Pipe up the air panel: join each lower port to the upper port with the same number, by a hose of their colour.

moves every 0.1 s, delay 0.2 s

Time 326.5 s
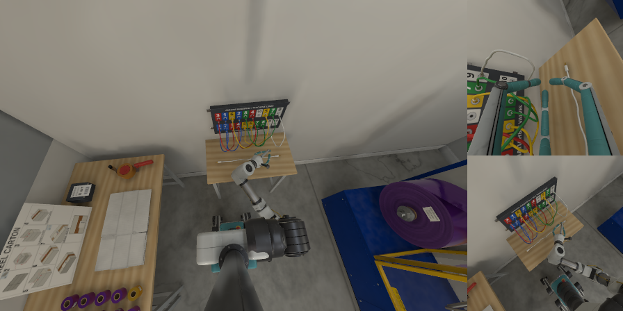C564 R562750374562551559455585474022t500483700i515509700m485509700e556752260

R516542520490521507500
R518534516492517506500
R515522510495511504500
R509511505498506502500
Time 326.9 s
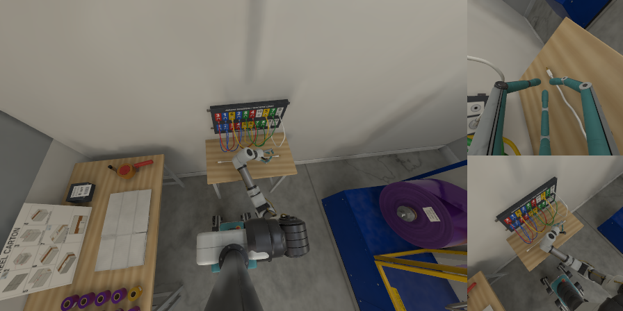C564 R570768380570565530439576478022t500483700i515509700m485509700e544748276

hold
hold
hold
hold
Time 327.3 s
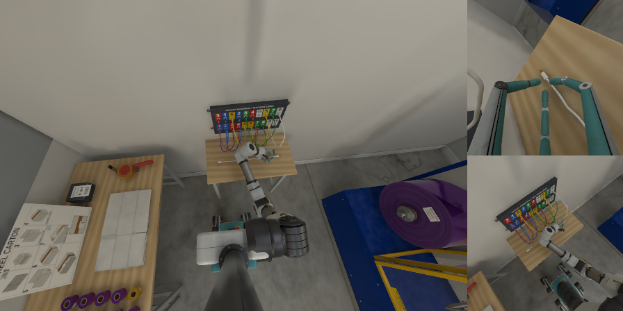C564 R574775382570568520434573481022t500483700i515509700m485509700e543745282

R500499499
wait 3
R506507502500498500500
R511516505500497500500
R512524505500497500500
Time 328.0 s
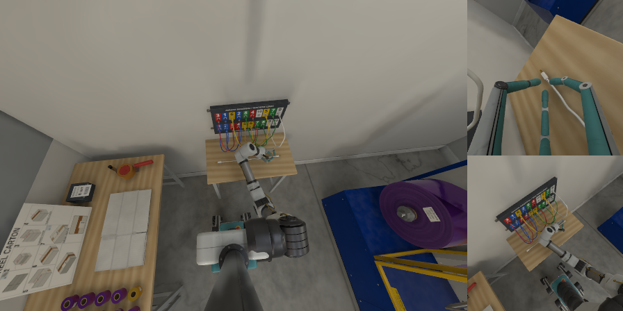C564 R574775382570568521434573481022t500483700i515509700m485509700e543745282

R508525503500497500500
R503519500
hold
hold
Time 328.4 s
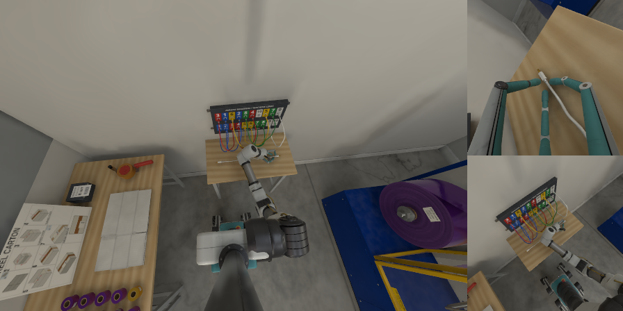C564 R577782384569568523435573479022t500483700i515509700m485509700e546746280

Ri500502500m500502500
Ri500503500m500503500
Ri500504500m500504500
Rt500509500i474488489m526488489
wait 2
